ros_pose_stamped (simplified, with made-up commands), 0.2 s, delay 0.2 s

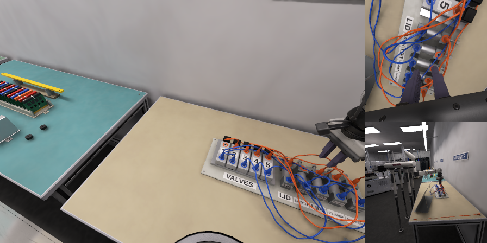R 678 -261 168, 2 -4 -100, 85 53 0, 21. Base. Camera 247 33 592, 67 29 -69, 39 -92 0
pose: {position: {x: 0.6784, y: -0.2612, z: 0.1681}, orientation: {x: 0.483, y: 0.875, z: -0.012, w: 0.019}}
gripper: {position: 0.0213}
base: {forward: 0.0000, left: 0.0000, turn_left: 0.000}

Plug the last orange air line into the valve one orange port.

pose: {position: {x: 0.6781, y: -0.2615, z: 0.1683}, orientation: {x: 0.483, y: 0.875, z: -0.011, w: 0.019}}
base: {forward: -0.0070, left: -0.0339, turn_left: 0.000}
